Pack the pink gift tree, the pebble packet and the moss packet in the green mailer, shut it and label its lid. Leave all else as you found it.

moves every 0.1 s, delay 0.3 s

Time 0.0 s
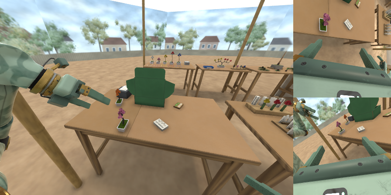C529 R555576270436507576576521562110e572614172 L454545322553573543584460463110e379561291 E529529

hold
E510501
E534505
E567509
E601514
E625517
E635519
E629518
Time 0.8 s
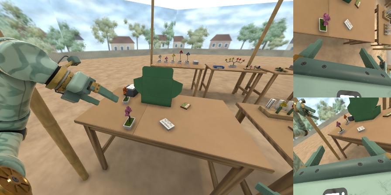C530 R562575260449507586585521549110e562614161 L470544328559573534577460450110e392561309 E538530

E606515
E571510
hold
hold
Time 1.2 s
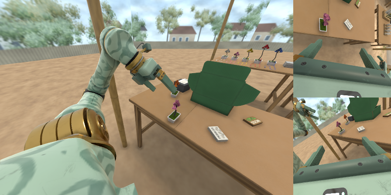C535 R571573222501507600598521498110e520612137 L528542328568573498540460417110e451559352 E569535

hold
hold
hold
hold
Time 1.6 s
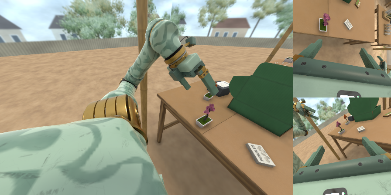C536 R570573209519507598596521480110e504611135 L546542321567573486524460411110e475558359 E580536

hold
B499501500
B498503500
R499499500 L499499500 B496506500
B493509500
B491511500
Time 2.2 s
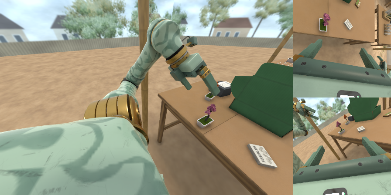C536 R569573209519507598596521480110e504611135 L546542321567573486524460411110e475558359 E580536

B489514500
B487517500
B484520500
B482522500
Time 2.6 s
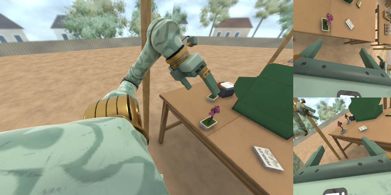C536 R569572209519507598596521480110e504611135 L546542321567573486524460411110e475558359 E580536

B481525499
B479528499
B477530500
L499500500 B475531500
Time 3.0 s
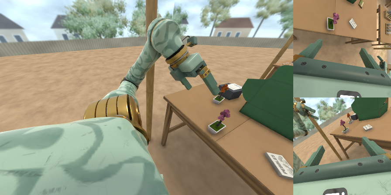C536 R569572209519507598596521480110e505611134 L546542321567573486524460411110e477558358 E580536

B473534500
B472536500
B471538500
B470539499
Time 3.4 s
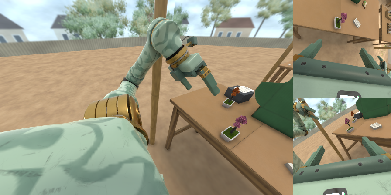C536 R569572209519507598596521480110e504611135 L546542321567573486524460411110e475558359 E580536

B468541499
B466543500
B466544500
B466544500
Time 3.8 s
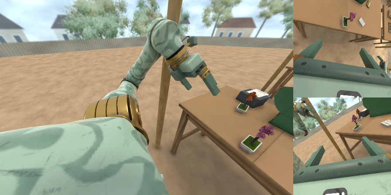C536 R569573209519507598596521480110e504611135 L546542321567573486524460411110e475558359 E580536

B465545499
B464546499
B463547500
R500500500 B463548500
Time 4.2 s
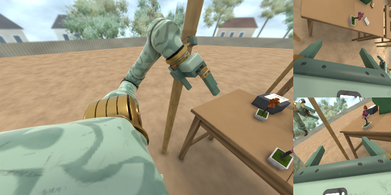C536 R569572209519507598596521480110e506611133 L546542321567573486524460411110e478558357 E580536

B463548500
B463548499
B463547500
B463548499
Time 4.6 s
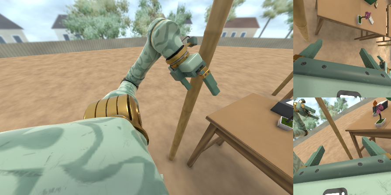C536 R570572209519507598596521480110e504611135 L546542321567573486524460411110e476558359 E580536

B463547500
B464546500
B464546500
B465545499
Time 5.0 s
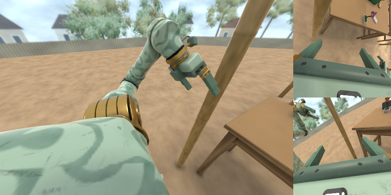C536 R570572209519507598596521480110e504611134 L546542321567573485524460411110e476558359 E580536

B466543499
B467543499
B469541500
B469539500
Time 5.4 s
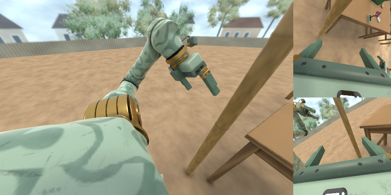C536 R569573209519507598596521480110e504611135 L546542321567573486524460411110e475558359 E580536

B470538500
B472536500
B474534500
B475532500
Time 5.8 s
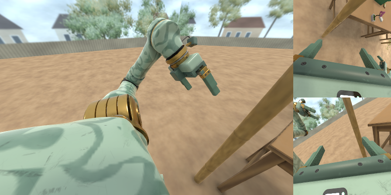C536 R570572209519507598596521480110e504611135 L546542321567573486524460411110e476558359 E580536

B477530500
B479528499
B481524499
B483522500
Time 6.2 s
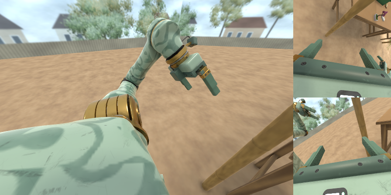C536 R570572209519507598596521480110e504611135 L546542321567573486524460411110e476558359 E580536

B485519500
B487517500
B488514500
B491511500
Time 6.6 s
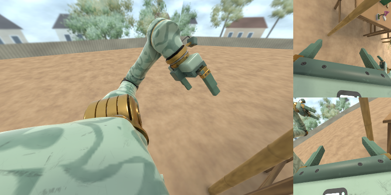C536 R570572209519507598596521480110e505611134 L546542321567573486524460411110e476558358 E580536

B493509500
B496506500
hold
B500502499
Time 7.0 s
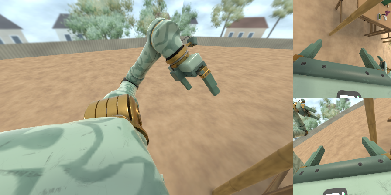C536 R570572209519507598596521480110e504611135 L546542321567573486524460411110e476558359 E580536

B500504498
B501508497
B502512495
B503515493
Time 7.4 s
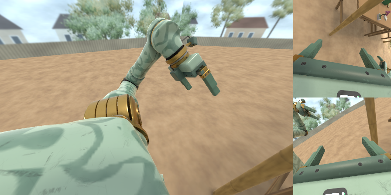C536 R569573209519507598596521480110e504611135 L546542321567573486524460411110e475558359 E580536

B503519491
B504522490
B505526489
B505530487
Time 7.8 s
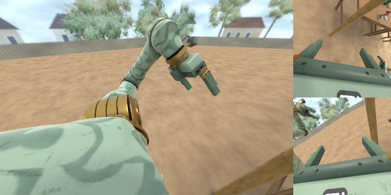C536 R569573209519507598596521480110e504611135 L546542321567573486524460411110e475558359 E580536

B506534485
B506537483
B507539483
B508543481
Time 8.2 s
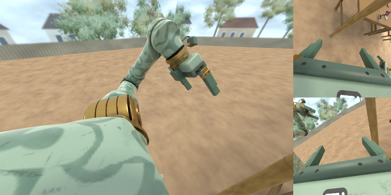C536 R570573209519507598596521480110e504611135 L546542321567573486524460411110e476558359 E580536

B509547479
B509549478
B509552477
B510555476
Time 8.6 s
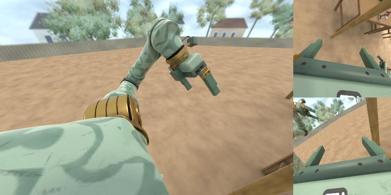C536 R570572209519507598596521480110e505611132 L546542321567573486524460411110e474558356 E580536

B511558475
B511560474
B512563472
B512563471
